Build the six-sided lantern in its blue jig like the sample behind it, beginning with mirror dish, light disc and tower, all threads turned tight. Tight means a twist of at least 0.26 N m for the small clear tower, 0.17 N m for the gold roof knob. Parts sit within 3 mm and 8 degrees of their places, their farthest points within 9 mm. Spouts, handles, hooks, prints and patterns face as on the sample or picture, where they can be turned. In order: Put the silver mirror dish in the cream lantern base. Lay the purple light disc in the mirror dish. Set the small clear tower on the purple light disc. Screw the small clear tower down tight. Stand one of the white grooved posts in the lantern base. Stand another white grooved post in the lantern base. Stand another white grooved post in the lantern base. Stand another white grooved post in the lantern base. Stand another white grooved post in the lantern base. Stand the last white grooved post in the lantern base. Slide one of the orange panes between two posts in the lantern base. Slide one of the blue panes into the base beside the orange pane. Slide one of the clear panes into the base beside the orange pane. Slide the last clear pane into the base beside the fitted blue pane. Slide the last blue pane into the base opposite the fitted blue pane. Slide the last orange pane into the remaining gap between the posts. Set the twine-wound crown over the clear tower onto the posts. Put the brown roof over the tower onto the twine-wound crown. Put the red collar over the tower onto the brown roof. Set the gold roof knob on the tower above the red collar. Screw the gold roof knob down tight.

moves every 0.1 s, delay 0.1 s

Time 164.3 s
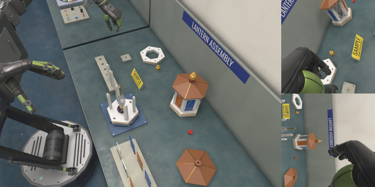C553 R434617337567571479539490591096t515488623i521606624m504606625r487607622l472604602e375627268 L465682496501600500409501542012t515473625i515434625m506457574r490460566l478461559e372629532

R502499486502493492500
R516506493514496504500e509533505
R522510499518497511500e513527506
R523511504519496512500e518525509
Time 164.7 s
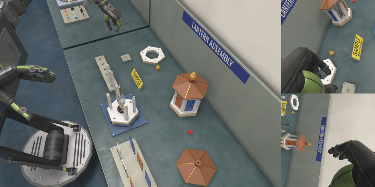C553 R435617332579561489526485595096t515488623i521606624m504606625r487607622l472604602e378645269 L465681496501600500409501542012t515473625i515434625m506457574r490460566l478461559e372629532

R524512508518495512500e521525511
R524513513517495512500e523523513
R524513518516494512500e525521515
R523514523514493512500e527519517
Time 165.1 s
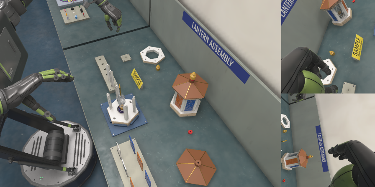C553 R446623337566574513524463590096t515488623i521606624m504606625r487607622l472604602e387656273 L465681496501600500409501542012t515473625i515434625m506457574r490460566l478461559e372629532

R523514528512492512500e529517519
R521514533511491512500e530513521
R519514539509490512500e531511522
R517513543507490511500e531507523
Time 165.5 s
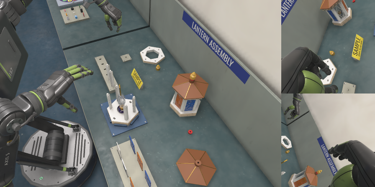C553 R456630350548580535521450584096t515488623i521606624m504606625r487607622l472604602e400663281 L465682496501600500409501542012t515473625i515434625m506457574r490460566l478461559e372629532

R514512546505491511500e530503524
R511513548503491510500e529501525
R507514550501490509500e529498527
R504514550499490509500e528495527
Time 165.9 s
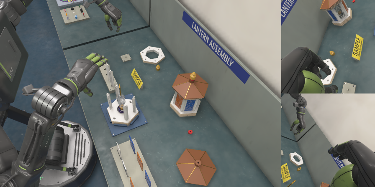C553 R463636371527584548517447583096t515488623i521606624m504606625r487607622l472604602e414664292 L465681496501600500409501542012t515473625i515434625m506457574r490460566l478461559e372629532

R501514550497491508500e526492526
R498515549496492507500e524490526
R495515546495492506500e522488525
R494516543493493504500e521486526
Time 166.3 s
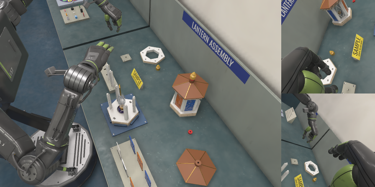C553 R463643393509588547511453587096t515488623i521606624m504606625r487607622l472604602e426661303 L465682496501600500409501542012t515473625i515434625m506457574r490460566l478461559e372629532

R493517540492494503500e518486524
R492518536492495503500e516485524
R492518532492495502500e514485523
R492517528491496500500e512485520
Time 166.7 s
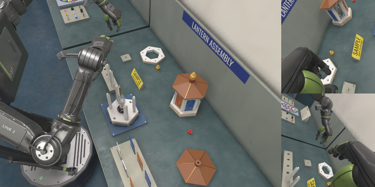C553 R461651412498593536505464593096t515488623i521606624m504606625r487607622l472604602e435654314 L465682496501600500409501542012t515473625i515434625m506457574r490460566l478461559e372629532

R493517524491497500500e511484520
R493517520492497500500e509485519
R494516517492498499500e507487517
R496514514492498498500e506486515
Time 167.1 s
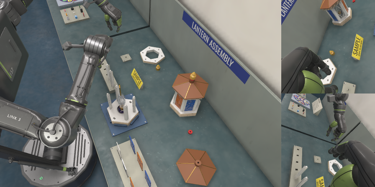C553 R458659423496597522499478598096t515488623i521606624m504606625r487607622l472604602e440647323 L465682496501600500409501542012t515473625i515434625m506457574r490460566l478461559e372629532

R496513511493498498500e505488514
R497512508494499498500e504488512
R498510506495500498500e503490510
R499507505496500498500e503492511
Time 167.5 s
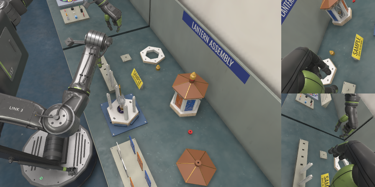C553 R457666429498599510496489599096t515488623i521606624m504606625r487607622l472604602e442641329 L465682496501600500409501542012t515473625i515434625m506457574r490460566l478461559e372629532

R499506503496500499500e502494509 Le503498499
R499505501497500499500e501495505
R499502501
hold
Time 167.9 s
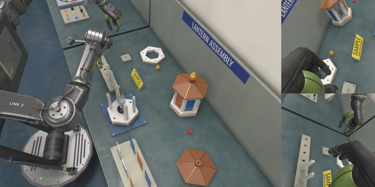C553 R457669430499600504496496600096t515488623i521606624m504606625r487607622l472604602e443638332 L465681496501600500409501542012t515473625i515434625m506457574r490460566l478461559e372628532

hold
hold
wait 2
R498498497
hold
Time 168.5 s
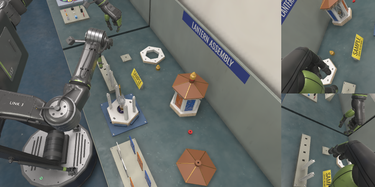C553 R457670431500600504496496600096t515488623i521606624m504606625r487607622l472604602e443638332 L465682496501600500409501542012t515473625i515434625m506457574r490460566l478461559e372628532

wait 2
Rm500499500
Ri498500500m500488501r500494501l500499500
Ri496500500m500457488r500467498l502482507
Ri495500500m502443464r502439474l505451500
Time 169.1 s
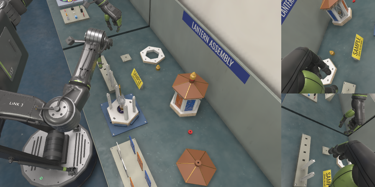C553 R457669430500600504496496600096t515488623i521606624m504603626r487605622l472604602e443638332 L465682496501600500409501542012t515473625i515434625m506457574r490460566l478461559e372628532

Rm502458455r502446453l507438474
Ri498500500m502482467r504472453l505458452
Rr502494474l503486462
Rm500498493r500499492l500502483
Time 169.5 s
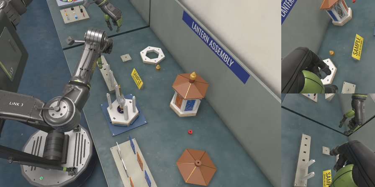C553 R457669430500600504496496600072t515488623i516604624m506545582r490541578l478538579e443638332 L465682496501600500409501542012t515473625i515434625m506457574r490460566l478461559e372628532

Rr500500494l501501494
R499499500499499500500t500510501i500490501m500500497
R499500503500497500500t500512501i500489501
R499501505500496500500t500514501i500486501
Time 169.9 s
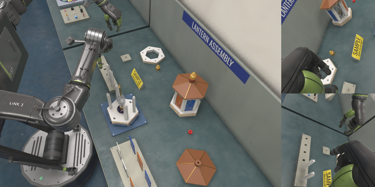C553 R456669430500600504496496600068t515490624i515602625m506543575r490540567l479539560e443638332 L465682496501600500409501542012t515473625i515434625m506457574r490460566l478461559e372628532

R499501505500496500500t500512500i500487500
R498503506500496499500t500513500i500487500
R498508509501495499500t500512500i500488500
R499512511501494500500t500511500i500488500
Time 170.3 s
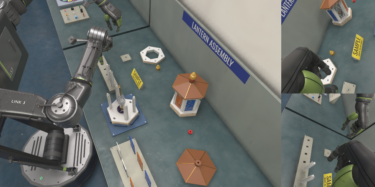C553 R456671433500600504490496599041t515508624i515584625m506544575r490540566l479539559e443639336 L465682496501600500409501542012t515473625i515434625m506457574r490460566l478461559e372628532

R499514512500494500500t500510500i500488500
R499516513500494500500t500509500i500495500
R498516513500494500500t500508500i500495500
R498516513500494500500t500502499i500495499
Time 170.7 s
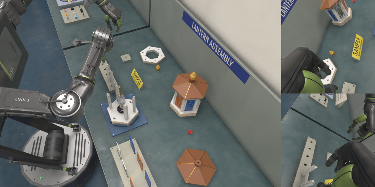C553 R456677439499600504480496598021t515521625i516571625m506544574r490540566l479539559e444643343 L465682496501600500409501542012t515473625i515434625m506457574r490460566l478461559e372628532

R499516513501495499500t501514496i502481495m500500498r500501498l500500498
R499517513501495499500t500504499i500496499m500500499r500501500l500500501
R499516512501494499500t501515497i501489497m500500498r500500498l500500499
R498516512500494500500t500497501i499505502m500500501r500500501l500500501
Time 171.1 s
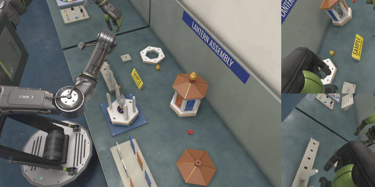C553 R456685446499600504472496596005t516531622i517558623m506543573r490541565l479539558e443648350 L465682496501600500409501542012t515473625i515434625m506457574r490460566l478461559e372628532

R498516511500494500500t499494502i498508502
R498516510500494500500
R499516509500495500500i499505501
R499514507501496499500e497503513
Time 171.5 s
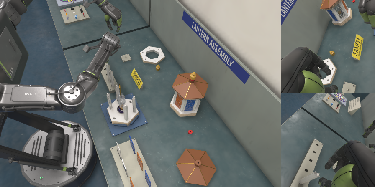C553 R456693451498600504463496593012t515528624i515565625m506544574r490540566l479539559e441652358 L465682496501600500409501542012t515473625i515434625m506457574r490460566l478461559e372628532

R499511503e499500506
R500507500500499500500e499498503
R499507499500499500500e500498505
R499506500e499500504
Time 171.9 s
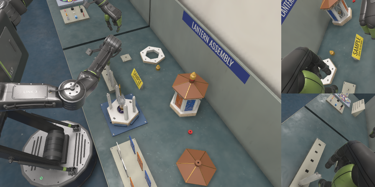C553 R456698454498600504459495591014t515527624i515567625m506544574r490541566l479539559e441652361 L465682496501600500409501542012t515473625i515434625m506457574r490460566l478461559e372628532

Re499501503
hold
hold
hold
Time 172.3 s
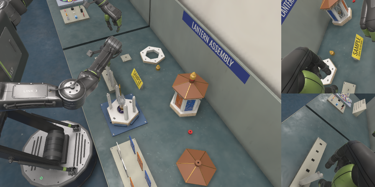C553 R456700454499600504459495591014t515526624i515567625m506544574r490541566l479539559e440652361 L465682496501600500409501542012t515473625i515434625m506457574r490460566l478461559e372628532

R499504499
R498510499e499501503
R498513499e499500503
R499512499e499502504
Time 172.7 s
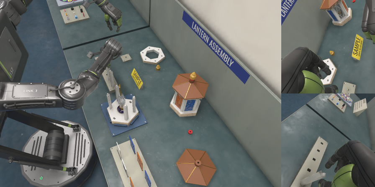C553 R456703454499600504458495591014t515526624i515567625m506544574r490541566l479539559e440653362 L465682496501600500409501542012t515473625i515434625m506457574r490460566l478461559e372628532

R499512499e498505504
R499510499
hold
R499500498
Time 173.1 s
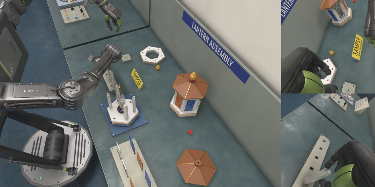C553 R456708454498600504459495591014t515526624i515567625m506544574r490541566l479539559e440654362 L465682496501600500409501542012t515473625i515434625m506457574r490460566l478461559e372628532

hold
hold
R499499499t500506500i500496500
hold
Rt500505500i500495500
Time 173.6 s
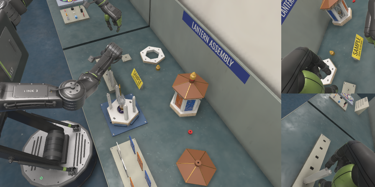C553 R456708454499600504459495591012t515528624i515566625m506544574r490541566l479539559e440654362 L465682496501600500409501542012t515473625i515434625m506457574r490460566l478461559e372628532

Rt500505500i500495500
Rt500504500i500495500
Rt500504500i501495500
Rt500505500i501495500
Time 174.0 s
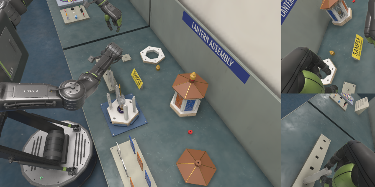C553 R456709454499600504459495591002t515535624i516560626m506543574r490541566l479539559e440654362 L465682496501600500409501542012t515473625i515434625m506457574r490460566l478461559e372628532

Rt500503499i500497499
Rt501509497i501491497m500500498r500500498l500500499
Rt502515494i503485494m500500497r500500497l501500497
R499497499t502516494i503484494m500500497
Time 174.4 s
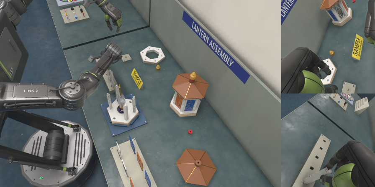C553 R456708454499600504459495591000t515536625i516558626m506544574r490541565l479539559e440654362 L465682496501600500409501542012t515473625i515434625m506457574r490460566l478461559e372628532

R499490499t502517494i503483493m500500497r500500497l501501497
R499482498t502516494m500500497r500500497
R497478493500503500500m500500497l500500498
R493478485500506500500t502517494i502483493m500500497r500500497l500500498
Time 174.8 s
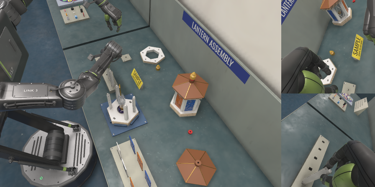C553 R456705454499600504459495591000t515537624i517557625m506544570r490540561l479540555e440653361 L465682496501600500409501542012t515473625i515434625m506457574r490460566l478461559e372628532

R487483470500510500500t502518494i502482493m500500497l500500498e508487459
R481489458500514500500m500500497r500501497l500501498e506486446
R478492451500516500500t503518493m500500497l500501498e501487441
R476493451500515501500e496487445 L499498498500500500500
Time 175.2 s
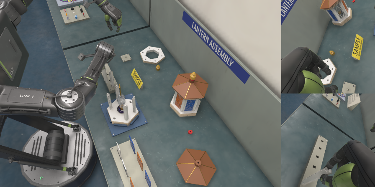C553 R451698442500600504473496596000t515537624i516557625m506544566r490541558l479540553e443647344 L465682496501600500409501542012t515473625i515434625m506457574r490460566l478461559e372628532

R475495452500515501500m500501498r499501499l500501499
R476495452500515501500
R477496452500515501500
R480495452500516501500r500501499
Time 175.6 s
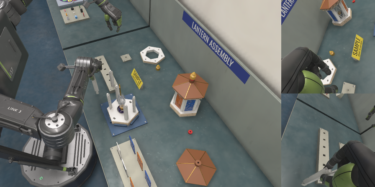C553 R441696421501600505496495600000t515537624i516557626m506545563r490542557l478541551e439642319 L465682496501600499409501542012t515473625i515434625m506457574r490460566l478461559e372628532

R490495454500516501500
R501495459499517501500
R516496466499517500500
R530497472500517500500
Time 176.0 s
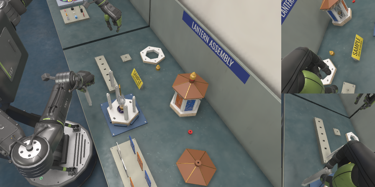C553 R437694401502600505522495597000t515537624i516557626m506545563r490543556l478542551e428641299 L465681496501600500409501542012t515473625i515434625m506457574r490460566l478461559e372628532

R541497479500516501500t503515495i503485494e492494490
R548498483499516500500t502509497i501490496m500500499r500501499e499495499
R549500486499516500500t502508498i501492497e502499502
R544503488500515500500t502509497i501491497e503501503
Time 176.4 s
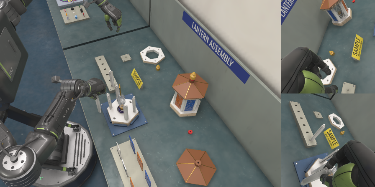C553 R454693391503600504545495589000t515537624i516557625m506545563r490543556l478542551e424639293 L465682496501600500409501542012t515473625i515434625m506457574r490460566l478461559e372628532

R529509491500510499500t502511496i502489496e503504504
R512513496500506499500t502514495i502487495e502506503
R502509498t502511496i502489496
Rt501508498i501492498
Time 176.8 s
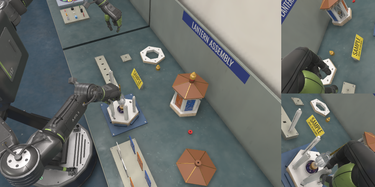C553 R468697387503600503560495580000t515537624i516557625m506545562r490543556l478542551e425640295 L465682496501600500409501542012t515473625i515434625m506457574r490460566l478461559e372628532

hold
Ri501492497
hold
hold
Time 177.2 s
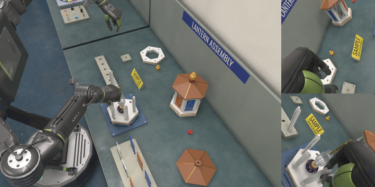C553 R468698387503600503560495580000t515536625i516557626m506545562r490543556l478542551e425641295 L465682496501600500409501542012t515473625i515434625m506457574r490460566l478461559e372628532

R500502499501502500500
R502504498501504500500
R501505498501503500500
R500504499
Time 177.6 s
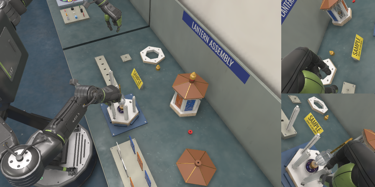C553 R469699387503600504562495578000t515536625i516557625m506545562r490543556l478542551e425642295 L465682496501600500409501542012t515473625i515434625m506457574r490460566l478461559e372628532

R499504499500501500500
R499504499
Rt502511496i502490497m500500501
Rt502513496i502489496
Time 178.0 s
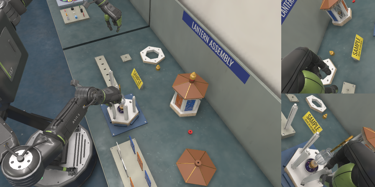C553 R469700387504600505564494577000t515536624i516557625m506545562r490543556l478542551e425643295 L465682496501600500409501542012t515473625i515434625m506457574r490460566l478461559e372628532

Rt502514495i502487495
Rt502515495i502484494
Rt502518493i503482493
R498500499
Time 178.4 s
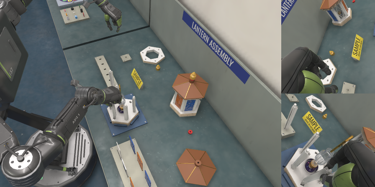C553 R469700387504600505564494577000t515537624i516557625m506545563r490543556l478542551e425643295 L465682496501600500409501542012t515473625i515434625m506457574r490460566l478461559e372628532

R498497499
R499495499
R499494499t502512496i502487495m500500499
R499495499t501507498i501492497
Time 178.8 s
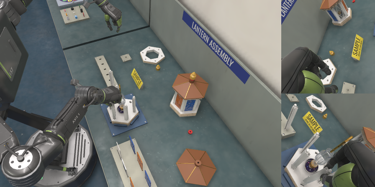C553 R469700387503600504564495577000t515538624i516557625m506545563r490543556l478542551e425642295 L465682496500600500409501542012t515473625i515434625m506457574r490460566l478461559e372628532

hold
R499499499
hold
hold
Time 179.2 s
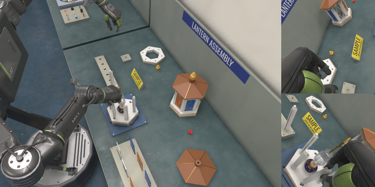C553 R469699387504600504564494577000t515537624i516557625m506545562r490543556l478542551e425642295 L465682496501600500409501542012t515473625i515434625m506457574r490460566l478461559e372628532

hold
hold
R499499500
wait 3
R499501499499501500500
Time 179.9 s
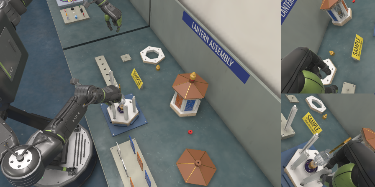C553 R469699387503600504564495577000t515537624i516557625m506545562r490543556l478542551e425642295 L465682496501600500409501542012t515473625i515434625m506457574r490460566l478461559e372628532

R499504499498502500500
R499505499
R499504499
R499503499
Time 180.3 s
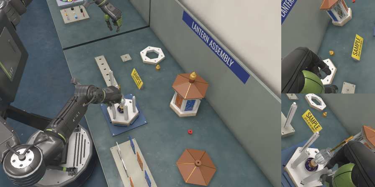C553 R469700387503600502565496576000t515537624i516557625m506545562r490543556l478542551e425643295 L465682496501600500409501542012t515473625i515434625m506457574r490460566l478461559e372628532

R499503499
hold
Rt501510497i501490497m500500501
Rt501512496i502488496
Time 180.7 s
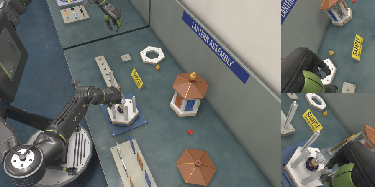C553 R469701387504600502565496576000t515537624i516557625m506545562r490543556l478542551e425643296 L465682496501600500409501542012t515473625i515434625m506457574r490460566l478461559e372628532

Rt502514495i503486495
Rt502519492i503481492r500500501
R499501499t504531485i506470484m500500501r500499501
R498503498t506539478i509462476
R498506498
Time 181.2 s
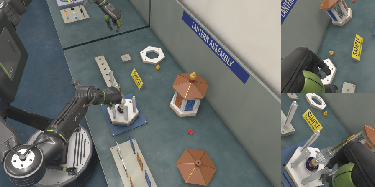C553 R469702387504600502565496576000t515538624i516557625m506545563r490543556l478542551e425643296 L465682496501600500409501542012t515473625i515434625m506457574r490460566l478461559e372628532

R498509498i509462476m500500499r500501499
R498512498499500501500
R498514498
R498514498
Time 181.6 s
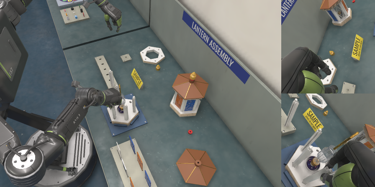C553 R469704387503600502565496576000t515539623i516557625m506545563r490543556l478542551e425645296 L465682496501600500409501542012t515473625i515434625m506457574r490460566l478461559e372628532

R499512498
R498511497
R498511497
hold
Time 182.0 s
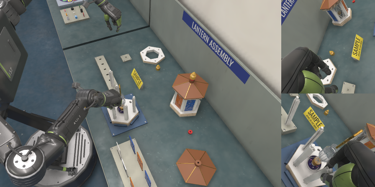C553 R469706387504600503565495576000t515539623i516557625m506545563r490543556l478542551e425646296 L465681496501600500409501542012t515473625i515434625m506457574r490460566l478461559e372628532

hold
R498506497t502521492i504479491
R498501497t500501500i500499500
Rt500498500i500502500
R499500498t500497500i499504500
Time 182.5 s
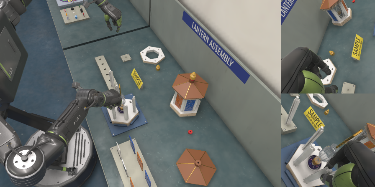C553 R469706387503600502565496576000t515537624i516557625m506545563r490543556l478542551e425646296 L465682496501600500409501542012t515473625i515434625m506457574r490460566l478461559e372628532

R499492498t500490500i499509500m500500502r500499502l500499501
R499482499t500489500i499510500m500497504r500500504l500499504
R499475500500497500500t501493500i500506500m500500505r500499505l500499503e501486498
R498472501500493500500t500497500i500501500m500500504r500497505l501499505e501483498
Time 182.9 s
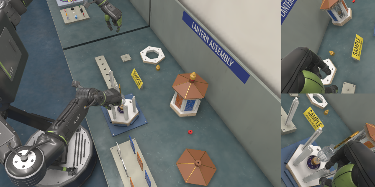C553 R469703387503600502565497576011t515529624i515566625m507544565r490543558l478541553e425644295 L465682496501600500409501542012t515473625i515434625m506457574r490460566l478461559e372628532

R498470503500489500500m500502505r500497504l500500503e502482500
R499470506500485500500m500500506r500498503l500500503
R498475511500483500500r500500502
R497480517500483500500r500501502l501499502
